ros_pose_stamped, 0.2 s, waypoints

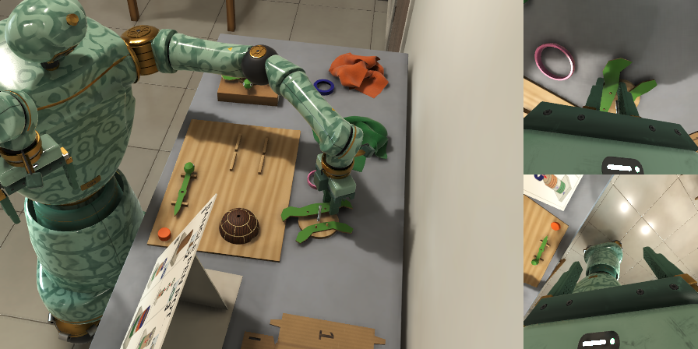R 431 -179 234, 0 0 -100, 0 -100 0, 110. L 700 343 27, -1 -1 -100, 91 -40 -1, 26. Base. Camera 1206 -338 1047, -50 45 -74, 68 74 0
right_pose: {position: {x: 0.4306, y: -0.1795, z: 0.2344}, orientation: {x: -1.000, y: 0.000, z: 0.001, w: 0.000}}
right_gripper: {position: 0.1100}
left_pose: {position: {x: 0.7004, y: 0.3427, z: 0.0273}, orientation: {x: 0.838, y: 0.546, z: -0.007, w: 0.000}}
left_gripper: {position: 0.0260}
base: {forward: 0.0000, left: 0.0000, turn_left: 0.000}

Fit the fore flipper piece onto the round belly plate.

right_pose: {position: {x: 0.4307, y: -0.1796, z: 0.2344}, orientation: {x: -1.000, y: 0.000, z: 0.000, w: 0.000}}
left_pose: {position: {x: 0.7012, y: 0.3425, z: 0.0242}, orientation: {x: 0.838, y: 0.546, z: -0.007, w: 0.000}}
left_gripper: {position: 0.0003}
base: {forward: -0.0001, left: 0.0002, turn_left: 0.000}
